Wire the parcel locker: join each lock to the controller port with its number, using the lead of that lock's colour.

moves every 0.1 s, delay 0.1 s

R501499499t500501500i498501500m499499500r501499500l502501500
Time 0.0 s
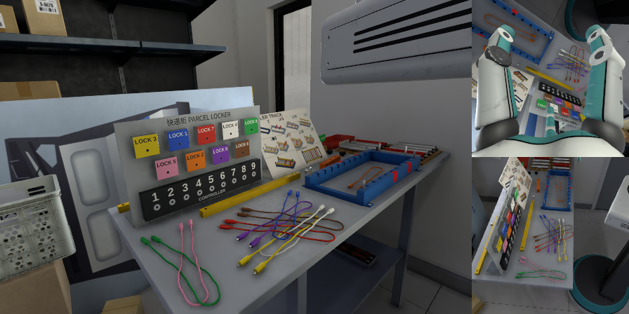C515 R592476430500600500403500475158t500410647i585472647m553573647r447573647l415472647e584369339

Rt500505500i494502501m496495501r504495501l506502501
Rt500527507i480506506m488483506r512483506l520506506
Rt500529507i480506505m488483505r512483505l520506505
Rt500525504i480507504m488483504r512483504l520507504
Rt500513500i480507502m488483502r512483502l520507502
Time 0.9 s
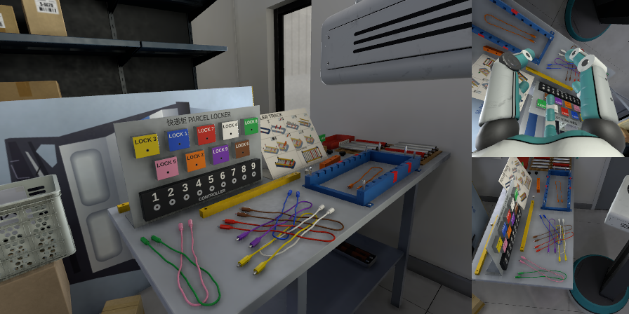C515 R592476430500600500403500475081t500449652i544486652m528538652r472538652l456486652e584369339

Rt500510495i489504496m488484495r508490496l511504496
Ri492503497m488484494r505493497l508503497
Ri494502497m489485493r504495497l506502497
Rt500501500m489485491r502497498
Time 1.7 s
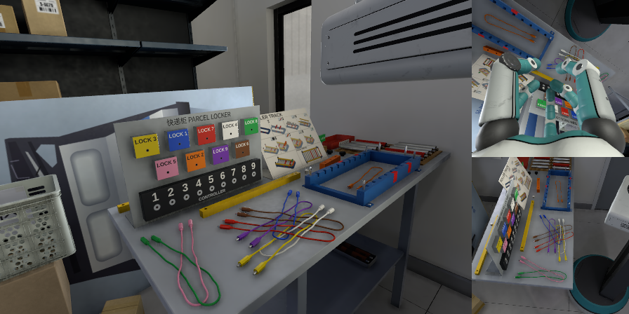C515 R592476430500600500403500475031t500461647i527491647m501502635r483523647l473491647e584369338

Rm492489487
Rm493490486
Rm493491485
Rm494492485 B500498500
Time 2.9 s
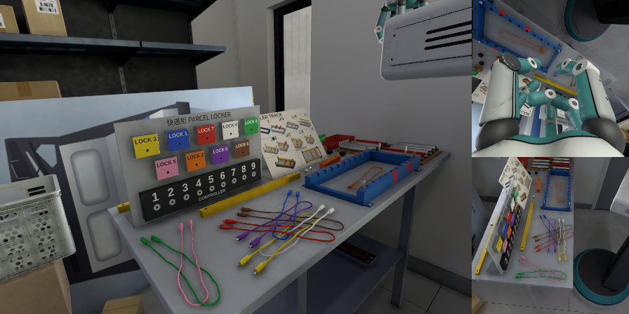C515 R617476437500600500403500475044t500461647i527491647m487482598r483523647l473491647e607369345

R493498497
Rm500500499
hold
hold
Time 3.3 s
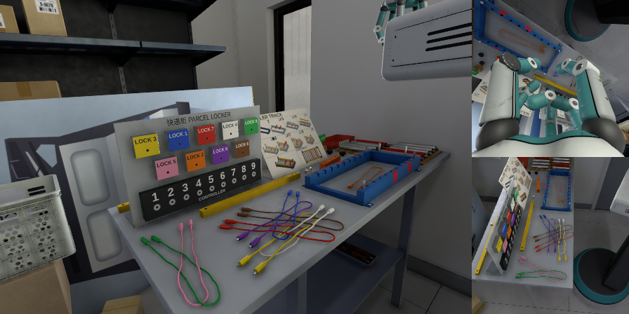C515 R615476436500600500403500475043t500461647i527491647m488483594r483523647l473491647e608369345

hold
hold
hold
Rr501498500
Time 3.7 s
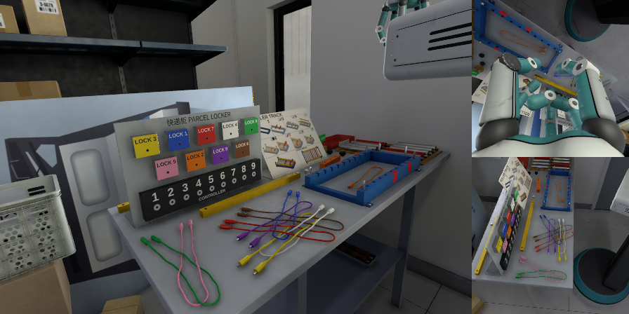C515 R617476437500600500403500475043t500461647i527491647m488483593r483523647l473491647e608369345

Rr505493501
Rr510486492
Rr511486492
Rr510486491
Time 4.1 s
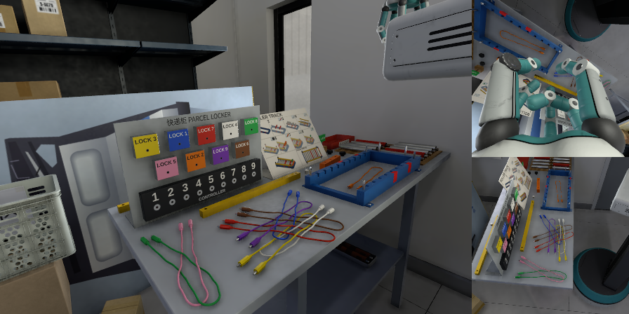C515 R617476437500600500403500475038t500461647i527491647m488483593r488517646l473491647e608369345

Rr509487489
Rr509487488
Rr509488488
Rr508489487
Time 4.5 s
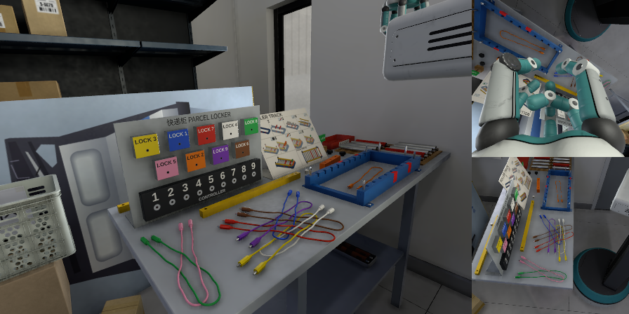C515 R617476437500600500403500475024t500461647i527491647m488483593r500500633l473491647e608369345

Rr507490486
Rr507491485
Rr506492485
Rr505493486
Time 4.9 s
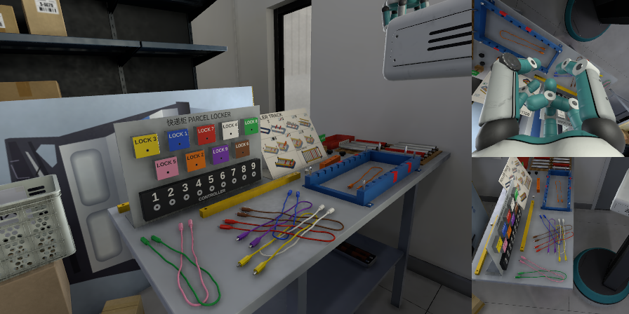C515 R617476437500600500403500475034t500461647i527491647m488483592r508489619l473491647e608369345

R501500499r504495488
R501504499r503496489e500505500
R501512499r503496489e500513500
R501519499r503496489e500519500
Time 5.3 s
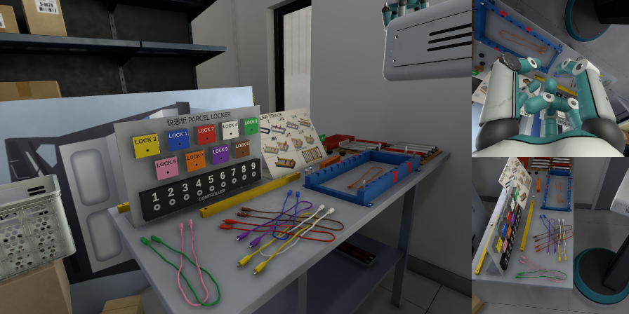C515 R617477437500600500403500475037t500461647i527491647m487481588r510486613l473491647e608370345

R500524499r503497489e500521501
R500525499r503497489e500521502
R501521499r503497489e500520501
R501518499r503497489e500519499
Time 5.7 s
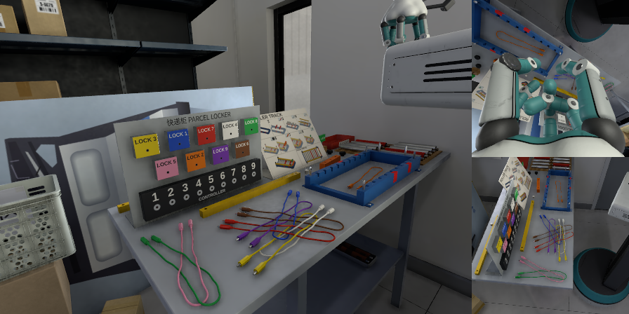C515 R616487437500600500403500475037t500461647i527491647m487481587r510485611l473491647e608379346

R501516499r503497489e500519499
R501512499r503497489e500519497
Rr503497489e500511497
Rr503497489
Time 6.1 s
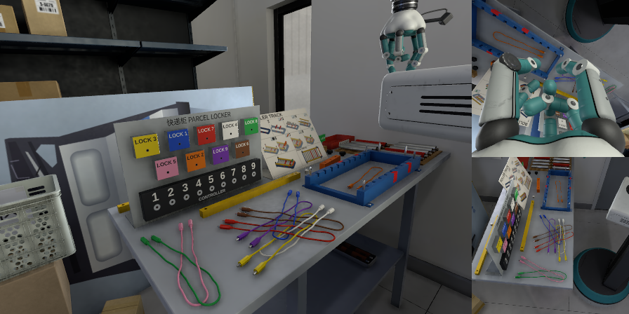C515 R617495437500600500403500475037t500461647i527491647m487481586r510485610l473491647e608387345

hold
Rr503497489
hold
R500500499t500513500i492503500l508503500
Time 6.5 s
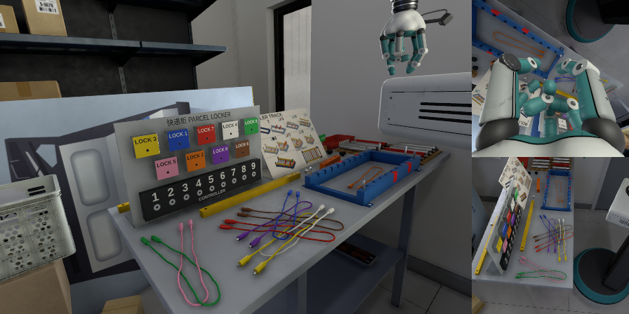C515 R617495437500600500403500475037t500461647i527491647m487481586r510485610l473491647e608388345

Rt500512504
Rt500521496
Rt500530484i497501499l503501499
Rt500532478
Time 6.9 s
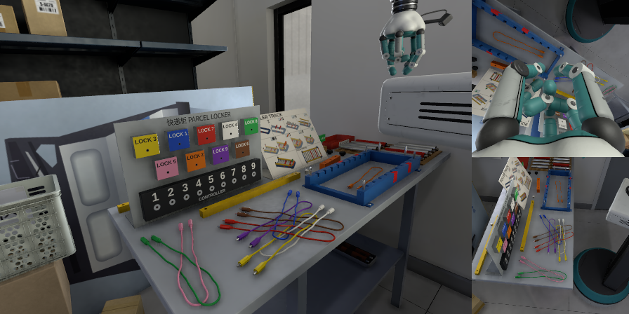C515 R617495437500600500403500475028t500475649i521494647m487481586r510485610l479494647e608388345

Rt500526480
Rt500521478
Rt500520476r503497489
Rt500520476r503497488
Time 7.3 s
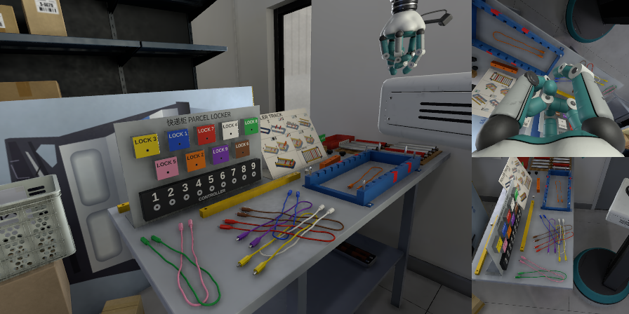C515 R617495437500600500403500475015t500506629i519494646m487481585r510485609l481494646e608388345

Rt500520476
Rt500519475r502496487
Rt500519475
Rr502495486
R499501499500498500500t500518474r502495486
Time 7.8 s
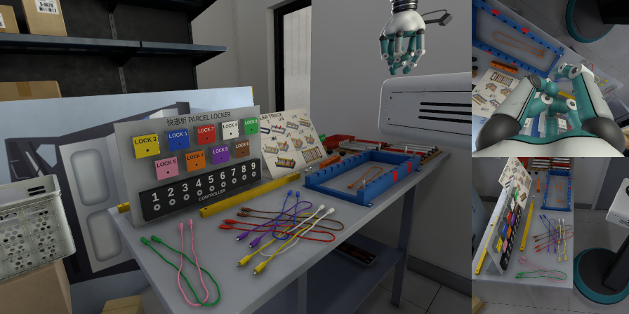C515 R617495437500600500403500475016t500510629i519494646m486482585r510488608l481494646e608388345

R491507498501493497500r502494485
R482514497501486495500
R475519497502480493500t500517477
R473521497504476491500t500517478
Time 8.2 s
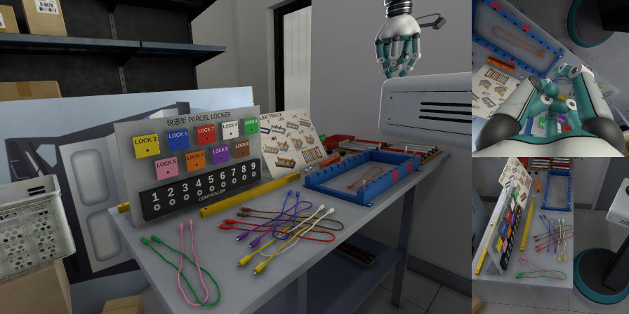C515 R612498436504600501407504464017t500511628i519494646m486482584r510489607l481494646e607388345

R473521496505474491500
R474520495505473491500r502494486
R476519495505472492500
R478518496506472493500t500517475
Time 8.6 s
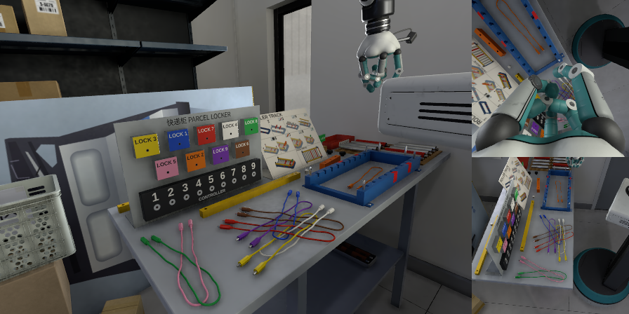C515 R601508435516598511429519432017t500511629i519494646m486482585r510489607l481494646e603388345

R479518496506472494500t500516476
R479518496505471495500t500516479
R480518496505471495500
R480518497505471496500
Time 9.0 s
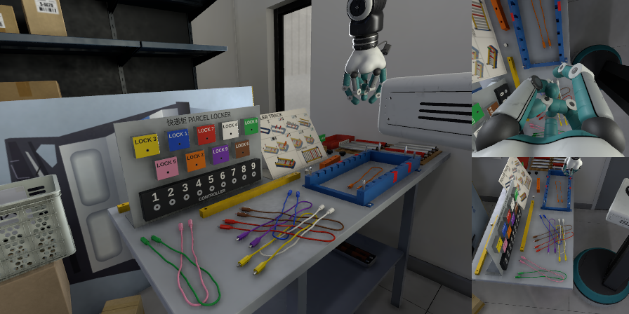C515 R589517433516594529473533409017t500511629i519494646m486482584r510489607l481494646e600388344

R480518497505471497500t500516478
R480518497504471498500t500516477
R479519497504471499500t500516476
R479519498503471500500
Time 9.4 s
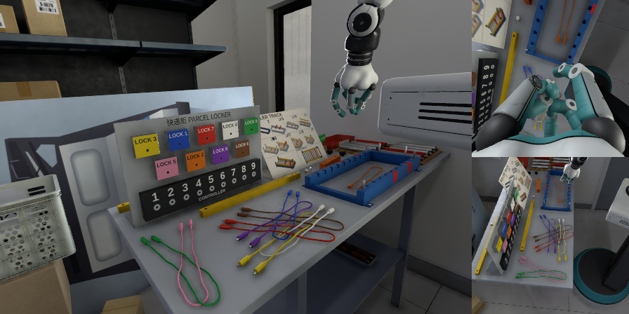C515 R581524432507592539511538408017t500512629i519494646m486482584r510489607l481494646e598389346

R478520499503471502500t500516479
R478521499503471503500
R476522498502471504500
R474524499501470505500
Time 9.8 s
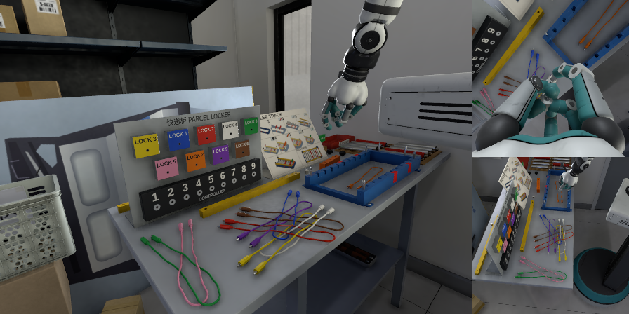C515 R570533432487590542549543424017t500512629i519494646m486482584r510489607l481494646e596391354

R473526500501470506500t500516477
R471526500500471508500t500516476
R469527501500471509500t500516477
R469527501500473508500t500515479
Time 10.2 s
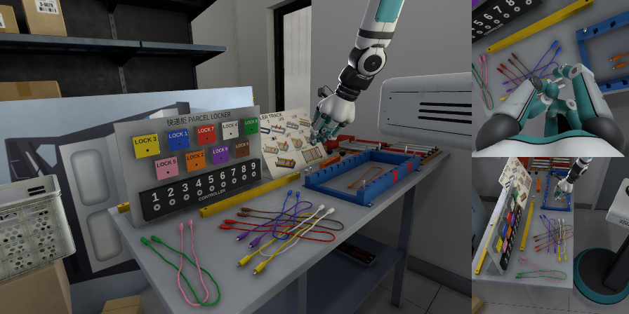C515 R556545431462587531573549453018t500512628i519494646m485482584r510489607l481494646e593398369

R472525501500478507500
R478520500500484506500
R488510500500491504500
Rt500516477
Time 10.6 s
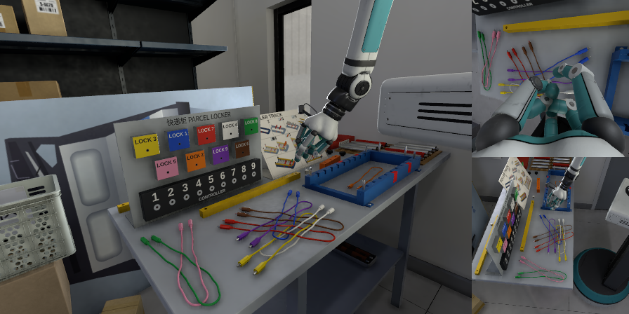C515 R543556430446583514580556479018t500512629i519494646m485482584r510489607l481494646e588410383

Rt500516476
hold
Rt500515479
hold
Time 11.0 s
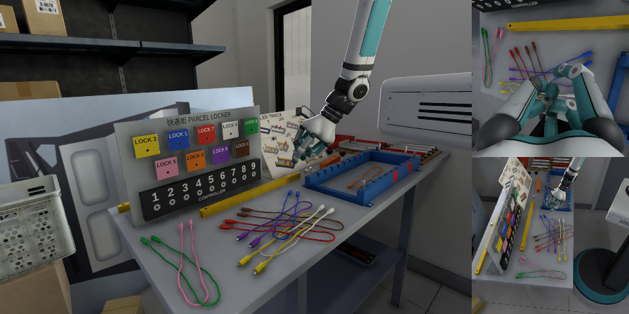C515 R542556430444582513580557481018t500512628i519494646m485482584r510489606l481494646e588411385

hold
R502499500
Rt500516477
R501499500t500516476
hold
Rt500513483i498500500r502494491l502500500
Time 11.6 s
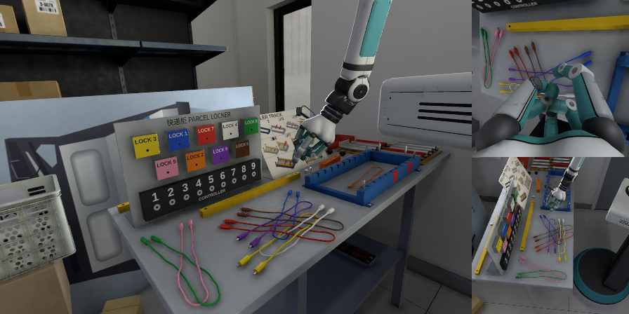C515 R542556430444582513580557481018t500512628i519494646m485482584r510489606l481494646e588411385

Rt500514483i496501501r502494487l504501501
Rt500515479i496501500l504501500
hold
Rt500516478
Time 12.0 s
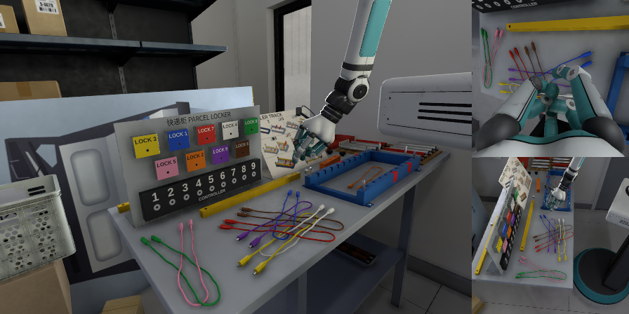C515 R542556431444582513580557481018t500512628i516495647m486482583r511488606l484495647e588411385

Rt500516477
Rt500516475
Rt500516476
Rt500515479
Rr502495487
hold
hold
Rt500515478
Rt500515476
hold
R501499498t500515479
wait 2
R500500499
R490507497t500515478
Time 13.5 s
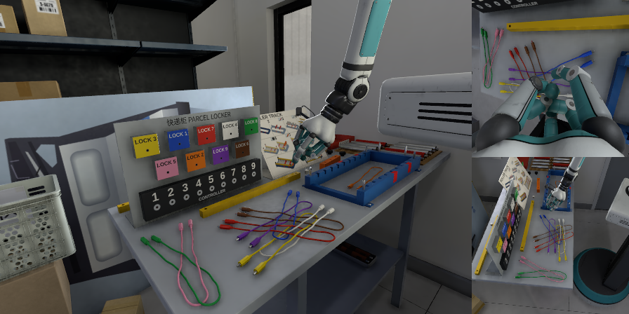C515 R542557430444582513580557481018t500512628i516495647m486482583r511488606l484495647e588411385

R481514494500501500500t500515477
R483512494498506500500t500516475
R490506495496512500500
R494504495493518500500t500515479
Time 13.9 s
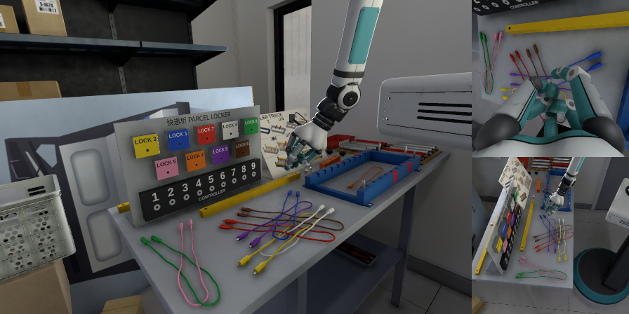C515 R535561428445582514578557475019t500512627i516495647m486481583r511488605l484495647e583414386

R494503496491523500500
R494503496490526500500
R493503496490527500500
R493503497490528501500t500515478
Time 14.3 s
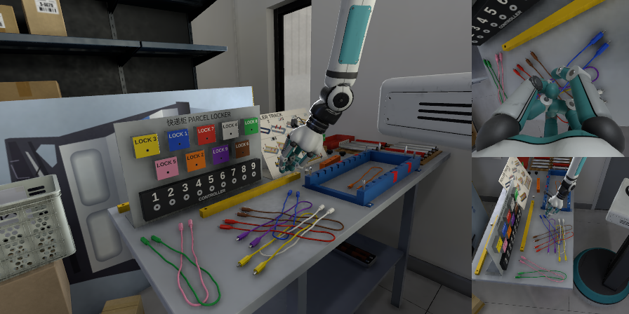C515 R532563427452585521563550441019t500512628i516495647m486482583r511488605l484495647e578414384

R494503497490529501500t500515476
R495502497490529502500t500515477
R495502497491528502500t500515479
R495502498491528502500t500515480
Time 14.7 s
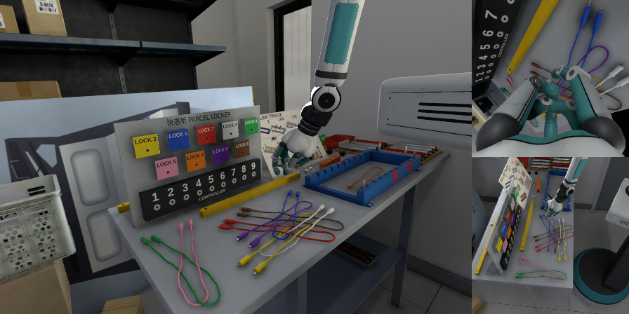C515 R529565426461588527530539413019t500512627i516495647m486481583r511488605l484495647e572414380

R494502498491528503500
R495501498491528504500t500515479
R496501498491528504500t500515478
R496501498491528504500t500515477
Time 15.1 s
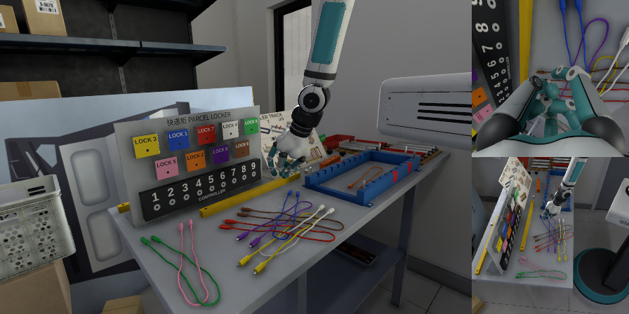C515 R527567425470591529488526404019t500513629i516495647m486481583r511488605l484495647e568414378

R495501499491528504500
R496501499491528504500t500515480
R496501499491528505500
R497501500492528505500
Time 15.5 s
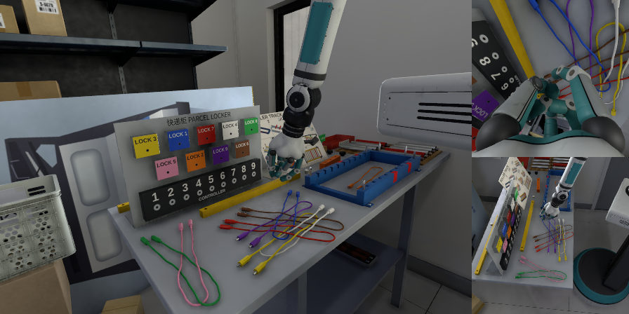C515 R524568425477593527446511416019t500513628i516495647m486481583r511488605l484495647e565415377

R497502500491528506500
R497502500491528506500t500515478
R497501500490528506500t500515477
R497500500490528507500
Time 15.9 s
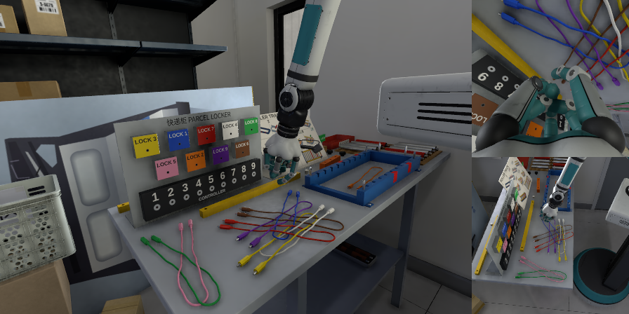C515 R523569425480595523415496447019t500513628i516495647m486481583r511488605l484495647e563416377

R498501500490528507500t500514480
R498501500490528507500
R499501500490528507500
R499501500490527507500t500515479
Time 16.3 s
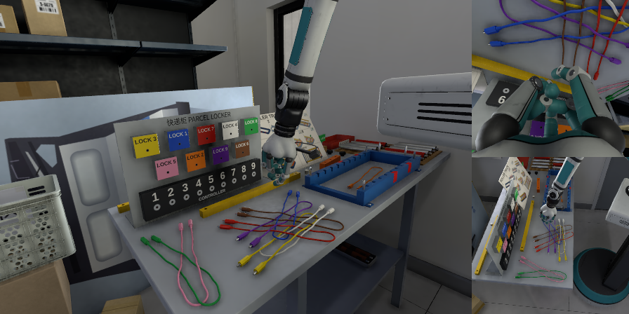C515 R521570425480596517402481489019t500513628i516495647m486481582r511488605l484495647e563418378

R499501501489527507500t500515478
R499502501489528507500t500515477
R499502500489528507500
R499501500488527507500t500514480
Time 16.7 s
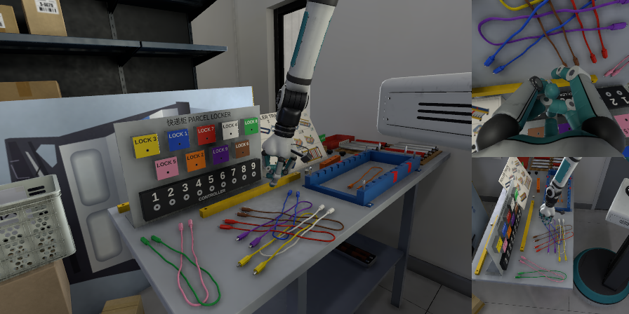C515 R520571425476597510410474535019t500513627i516495647m486481582r511488605l484495647e564420381

R500501500488527507500
R500502500488527508500
R500502500488527508500
R500502500487526507500t500515478
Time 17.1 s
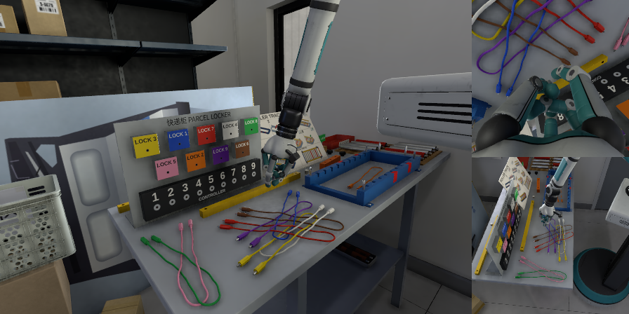C515 R519572425468595503436476573019t500513628i516495647m486481582r511488605l484495647e565422384

R500502499487526507500t500515477
R500502499487527507500
R500502499487527508500t500514480
R500502499487526508500
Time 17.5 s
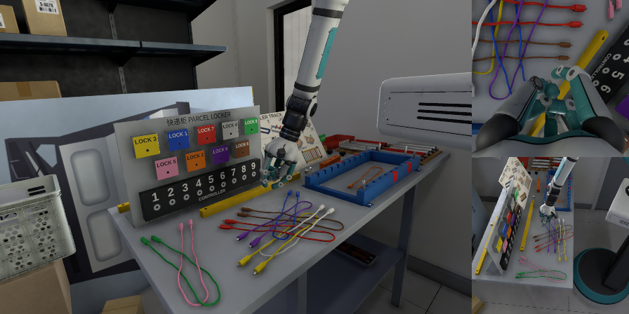C515 R518573425459591499473489596019t500513627i516495647m486481582r511488605l484495647e567424387

R501503499487526507500
R500503498486526507500
R500503498486526508500t500515478
R500503499486526508500t500515477
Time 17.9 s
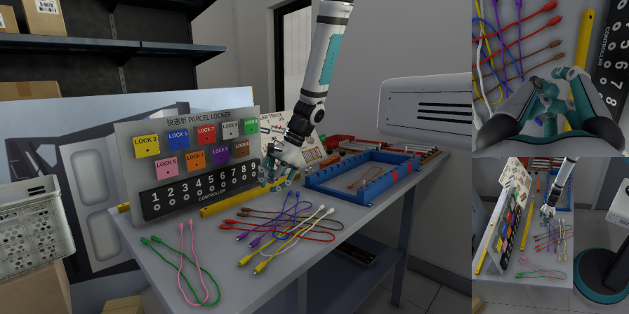C515 R517575424449586498514510599019t500513628i516495647m486481582r511488605l484495647e569427390

R500503498486525508500
R499503497486525508500t500514480
R499503497485526508500
R499503497485526508500
